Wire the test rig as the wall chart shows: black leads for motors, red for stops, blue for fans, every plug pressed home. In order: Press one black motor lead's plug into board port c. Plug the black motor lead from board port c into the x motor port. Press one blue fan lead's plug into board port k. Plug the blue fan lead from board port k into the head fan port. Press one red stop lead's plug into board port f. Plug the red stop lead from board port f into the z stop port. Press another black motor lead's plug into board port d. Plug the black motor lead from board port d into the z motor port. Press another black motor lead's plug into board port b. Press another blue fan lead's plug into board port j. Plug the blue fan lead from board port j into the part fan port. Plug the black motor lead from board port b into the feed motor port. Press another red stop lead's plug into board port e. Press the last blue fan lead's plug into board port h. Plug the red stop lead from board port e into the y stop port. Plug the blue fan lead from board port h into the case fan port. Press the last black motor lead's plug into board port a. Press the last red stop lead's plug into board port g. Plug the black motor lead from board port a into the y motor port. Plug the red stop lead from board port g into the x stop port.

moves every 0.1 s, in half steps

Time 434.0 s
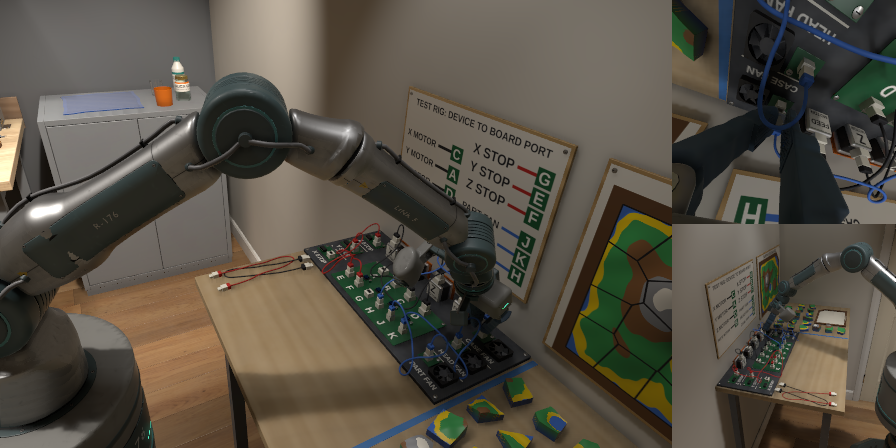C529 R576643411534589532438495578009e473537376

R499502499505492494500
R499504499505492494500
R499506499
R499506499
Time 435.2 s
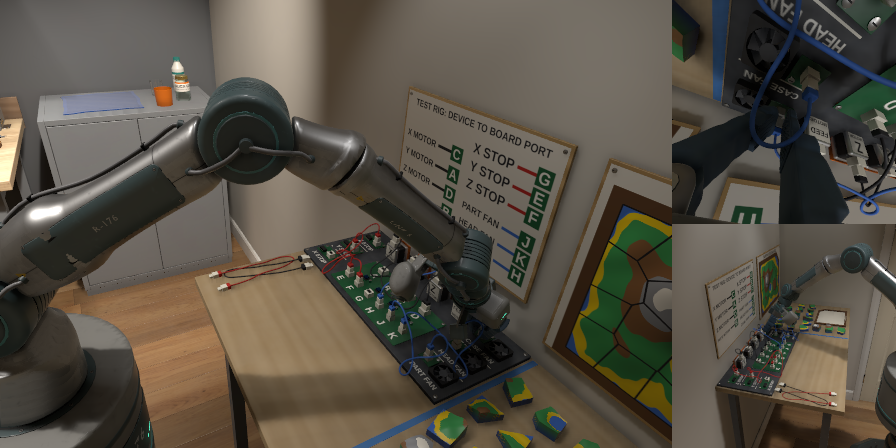C529 R576646411536586537434495575009e474538375

hold
R499512499499500501500
R500518500
R500524500497500503500
R500530500
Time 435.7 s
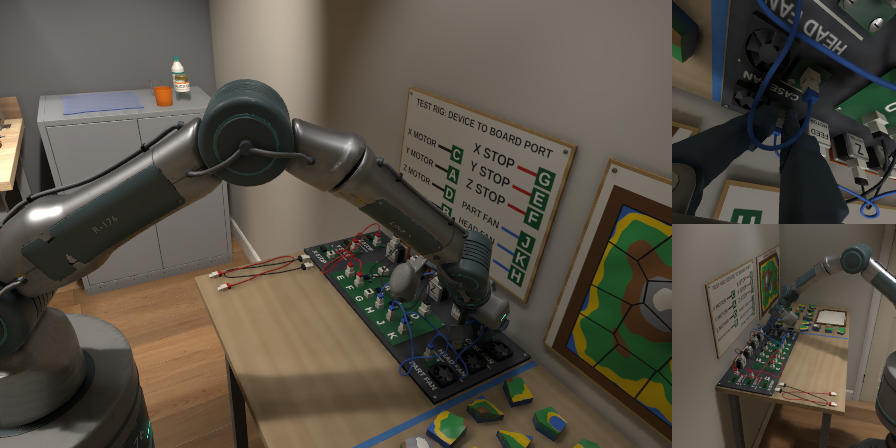C529 R576647411535586537433496574009e474539375

R500530500496500504500
R499528499
hold
hold
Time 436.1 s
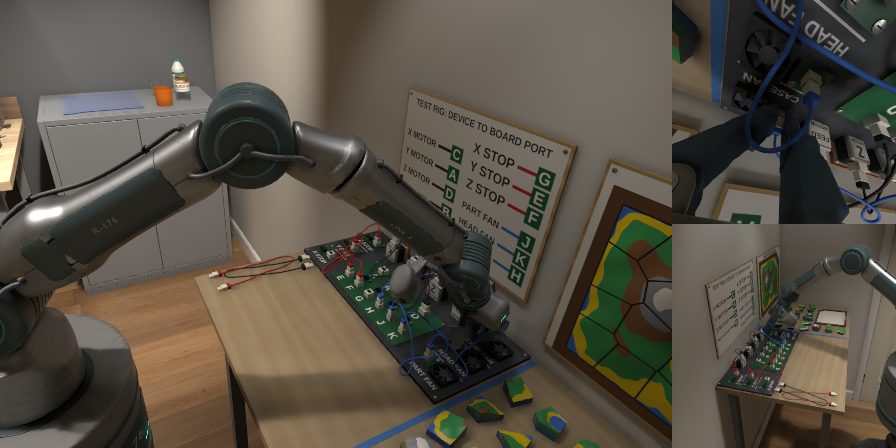C529 R576648411535586536433496574009e475540375

hold
R499512499499500504500
R499500499499500501500
R499496499
R499494499500500500510
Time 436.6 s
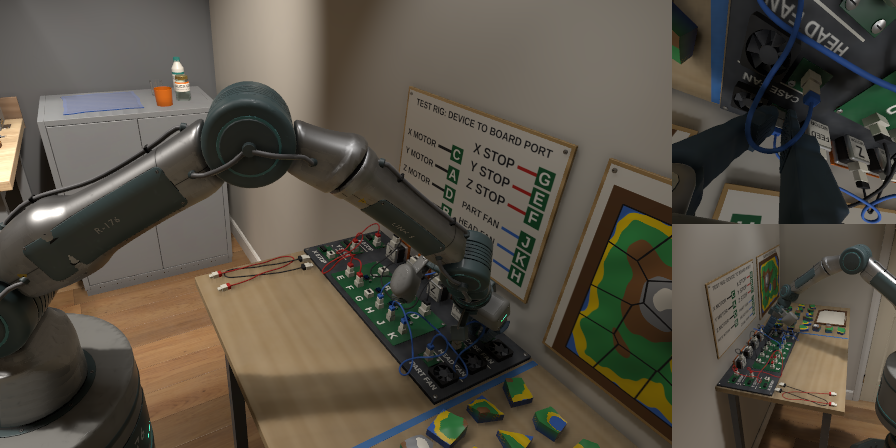C529 R576648411535587536433496574009e475539375

R499494499500500500506
hold
hold
hold
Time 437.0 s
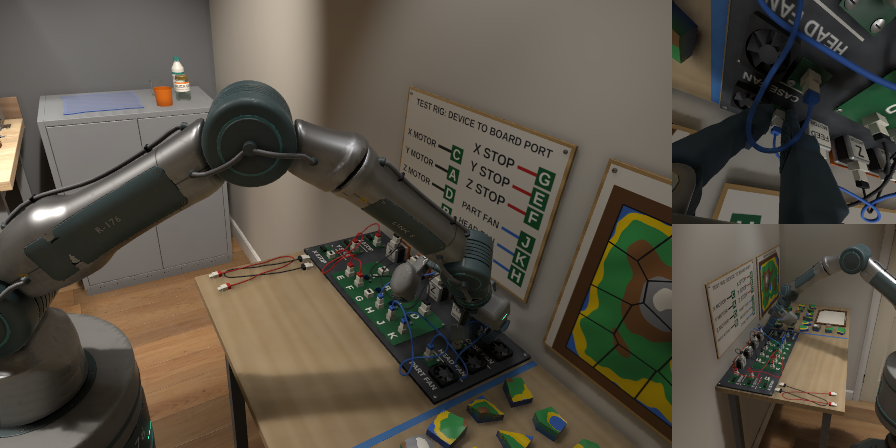C529 R576647411534587536433496574015e474539375

R497492500
R494488500
R491476497500500497500
R489460492497498497500
